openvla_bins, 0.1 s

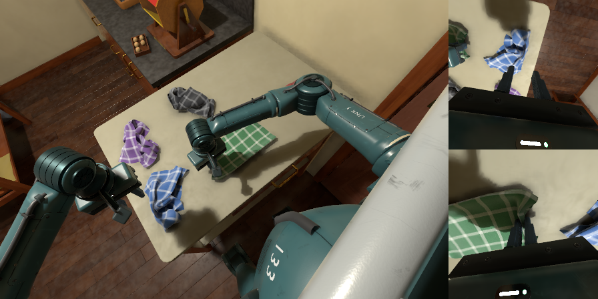R -42 50 717, 10 44 90, -79 58 -20, 7. L -228 120 514, 8 42 90, -83 53 -18, 37. Base. Camera 1505, -9 -43 -90

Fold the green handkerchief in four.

128 128 128 128 128 128 11 128 128 128 128 128 128 86 128 128 128
